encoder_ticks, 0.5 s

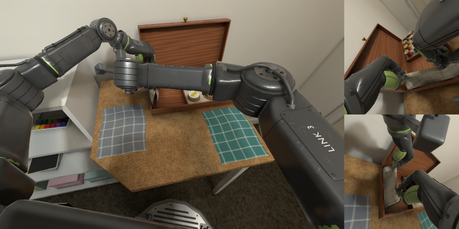R joints 90 -13 -93 76 -140 93 -83, 526 158 129, 24 -3 -97, 96 -14 24, 0, tips 16 43 122, 22 51 126, 3 47 125, -13 47 121, -27 49 109. L joints 80 41 -73 70 98 -55 -37, 639 199 130, 19 -4 -98, -53 84 -14, 0, tips 19 -44 122, 20 -57 126, 6 -48 126, -13 -47 122, -28 -49 110. Torso joints 334. Base. Head 9 52. Camera 98 14 516, 61 9 -79, 15 -99 0
3071,1904,987,2909,453,3103,1099,0,16,43,122,22,51,126,3,47,125,-13,47,121,-27,49,109,2962,2519,1221,2849,3159,1417,1624,0,19,-44,122,20,-57,126,6,-48,126,-13,-47,122,-28,-49,110,334,0,0,2048,2147,2636

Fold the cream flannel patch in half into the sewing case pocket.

3049,1910,967,2911,438,3081,1115,0,19,69,109,19,32,116,5,37,120,-13,47,121,-27,50,109,2942,2513,1220,2845,3152,1435,1618,0,18,-64,112,20,-40,119,5,-39,121,-13,-48,122,-27,-50,109,334,0,0,2048,2146,2636
